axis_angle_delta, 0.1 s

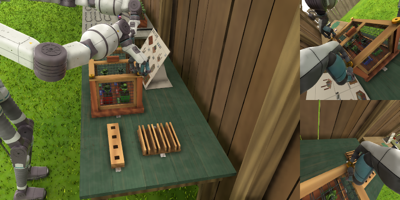R 784 -186 248, -1 3 -100, 64 -77 -3, 10, tips 24 36 133, 27 77 135, 9 56 78. L 792 169 248, 2 -1 -100, 25 97 -1, 10, tips 25 -36 133, 26 -78 135, 9 -55 79. Base. Camera 576 -1374 939, 18 80 -58, 98 -20 3

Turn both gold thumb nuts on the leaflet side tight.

right position: -0.2 0.1 -0.2; rotation: -0.07 0.03 -1.00 19.6; gripper: 0.0; thumb: 0.1 0.4 -0.1; index: 0.0 -0.4 -0.1; middle: 0.0 0.0 0.0
left position: -0.1 -0.2 0.0; rotation: 0.04 0.05 -1.00 19.0; gripper: 0.0; thumb: 0.0 -0.4 -0.1; index: 0.1 0.4 -0.1; middle: 0.0 0.0 0.0
base: 0.0 0.0 0.0
